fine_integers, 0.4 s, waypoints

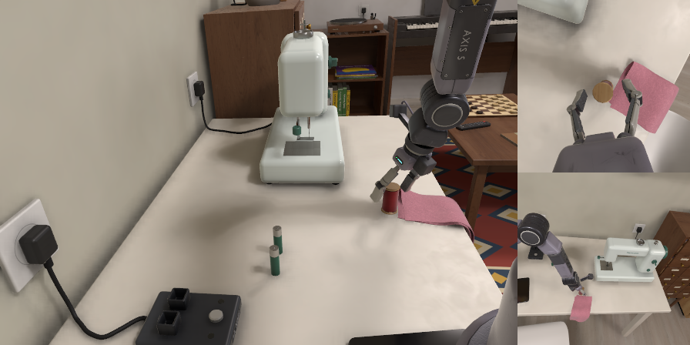R 511 2 795, 32 23 -92, 56 -83 -1, 60. Camera -118 137 1156, 88 15 -45, 14 -99 -7
51121,206,79507,-28317,-8642,-5797,5950

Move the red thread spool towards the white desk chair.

50882,188,88896,-28314,-8642,-5787,6011
